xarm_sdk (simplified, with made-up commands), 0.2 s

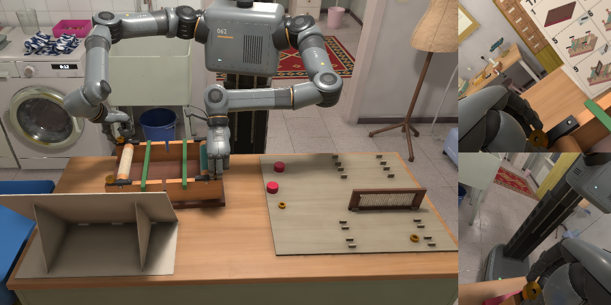R 499 -344 128, -4 1 -100, -88 47 4, 24, tips 17 27 123, 25 66 124, 6 68 124, -13 40 67. L 603 15 127, 3 1 -100, -95 -32 -3, 23, tips 17 -27 124, 25 -66 125, 6 -65 125, -13 -41 67. Base. Camera 1439 228 839, -79 -16 -60, -21 98 1
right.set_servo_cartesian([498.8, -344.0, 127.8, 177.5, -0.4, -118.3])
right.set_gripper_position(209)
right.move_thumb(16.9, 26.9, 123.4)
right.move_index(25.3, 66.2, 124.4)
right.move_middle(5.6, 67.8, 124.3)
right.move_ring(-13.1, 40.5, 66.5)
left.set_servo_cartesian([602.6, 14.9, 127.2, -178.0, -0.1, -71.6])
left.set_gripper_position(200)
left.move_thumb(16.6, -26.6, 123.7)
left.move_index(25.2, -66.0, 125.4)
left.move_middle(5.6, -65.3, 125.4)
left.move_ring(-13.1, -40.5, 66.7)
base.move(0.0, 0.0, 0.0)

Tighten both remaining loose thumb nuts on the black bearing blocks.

right.set_servo_cartesian([497.8, -343.4, 127.6, 177.5, -0.4, -136.8])
right.set_gripper_position(186)
right.move_thumb(16.9, 29.9, 123.4)
right.move_index(25.3, 65.2, 124.4)
right.move_middle(5.6, 64.8, 124.3)
right.move_ring(-13.2, 40.6, 66.1)
left.set_servo_cartesian([602.4, 15.5, 128.0, -178.0, -0.1, -97.6])
left.set_gripper_position(60)
left.move_thumb(17.6, -33.6, 121.7)
left.move_index(25.2, -60.0, 123.4)
left.move_middle(5.6, -62.3, 123.4)
left.move_ring(-13.1, -40.5, 63.7)
